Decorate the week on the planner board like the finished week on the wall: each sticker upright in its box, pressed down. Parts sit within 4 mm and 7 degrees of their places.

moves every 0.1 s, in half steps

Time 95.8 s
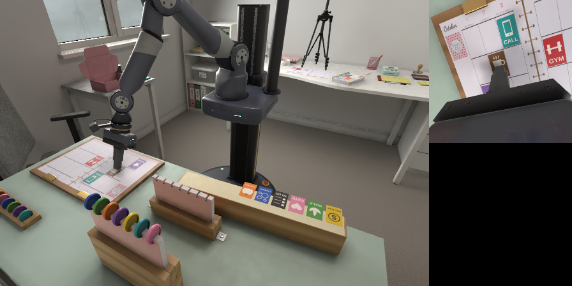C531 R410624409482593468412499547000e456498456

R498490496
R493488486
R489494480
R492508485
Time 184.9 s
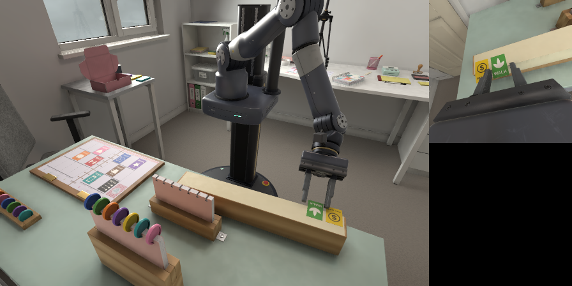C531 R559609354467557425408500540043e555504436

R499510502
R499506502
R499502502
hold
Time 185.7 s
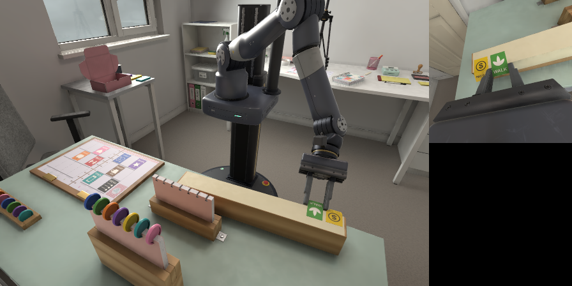C531 R560611353468557425408500540035e556506436

hold
R499498502499500502497
hold
hold
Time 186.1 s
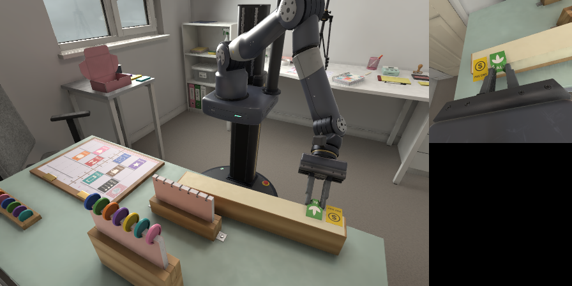C531 R559611354467557425408500540024e556506436

R499496502498500499500
R499492502
R499488502
R499480502501500498503
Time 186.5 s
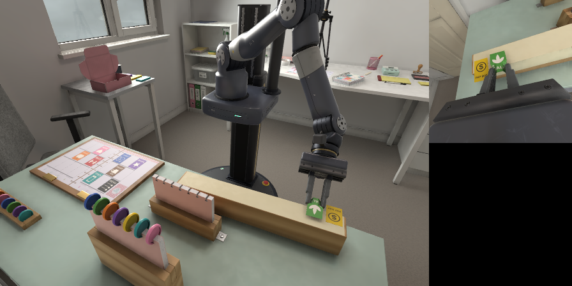C531 R559610354467556424408500540024e556505436

R499470502
R499462502
R500460503500500500497
R500468503
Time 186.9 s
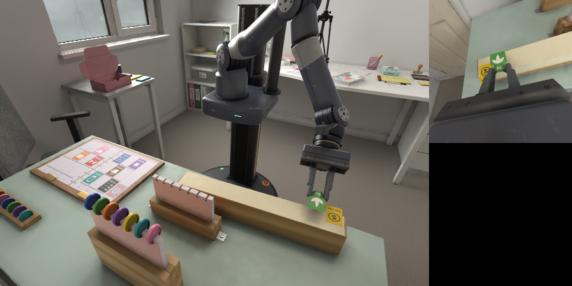C531 R560603354468557425408501540026e554499439

R499480502499500502490
R499490502
R499494502500500500510
hold
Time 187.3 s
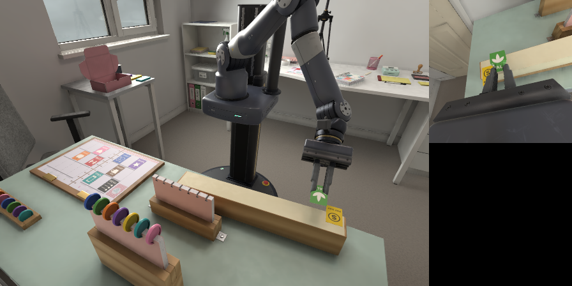C531 R560600354467557424408500540019e553498440

hold
R499500502
hold
hold
hold
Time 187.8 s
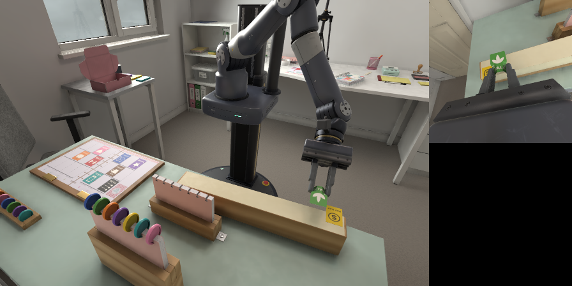C531 R560600354467557424408500540026e553498440

R474488499502502501500
R447478497503504500500
R420468494503504500500
R406462492504506501500
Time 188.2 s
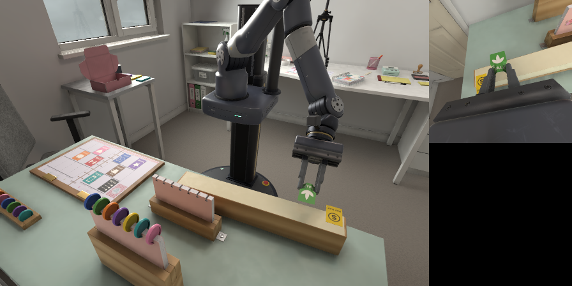C531 R549596353466558426409499542026e547493440

R393462492504506501500
R392464493503504500500
R392468493503504500500
R392472493503502500500
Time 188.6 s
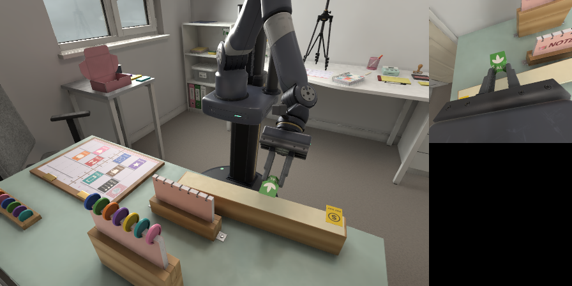C531 R526589351463560429411498545026e533486441

R392478496503502500500
R392480499
R392484502501500498500
R390486505504500498500
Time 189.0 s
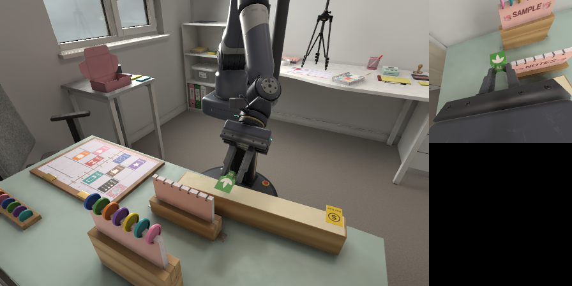C531 R502585350463561430411498545026e519482443

R390492508504500498500
R390496510504500498500
R392500514504498498500
R394502519504498498500
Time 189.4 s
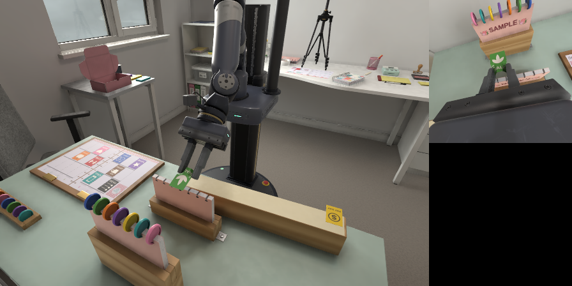C531 R478584352464564432410497544026e506481445

R394506524505500497500
R391510527505500497500
R396514531505498497500
R395518536505498497500
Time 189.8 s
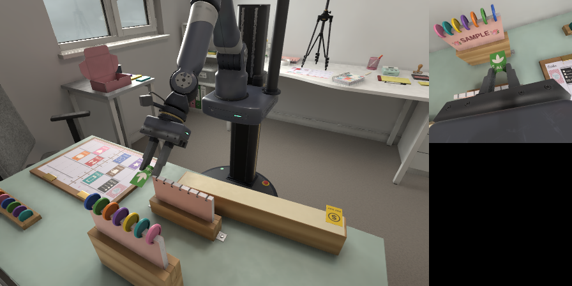C531 R454586357467568435410497543026e493482447

R399518539507500495500
R401520544507500495500
R404522546507500495500
R404524549507500495500
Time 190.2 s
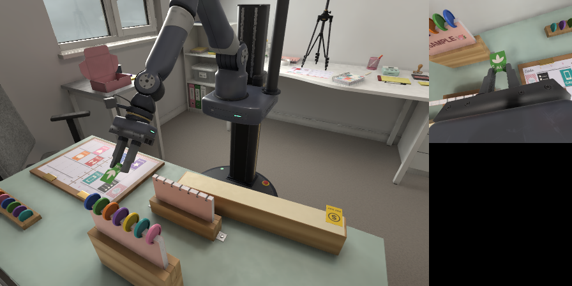C531 R432591366470572438409499542026e480485449

R406526553507500495500
R409526556505500494500
R411528560505502494500
R413528560505502494500
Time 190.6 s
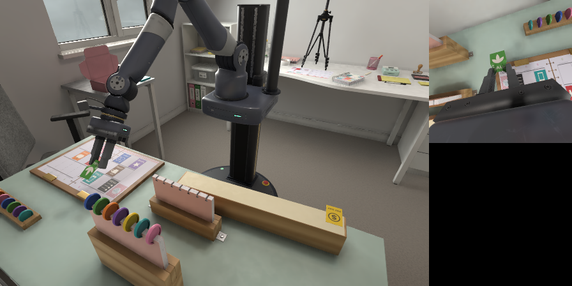C531 R412597378473576441410501543026e467490454

R415530561505500494500
R414530565504500495500
R419528565503502497500
R419530565503502497500
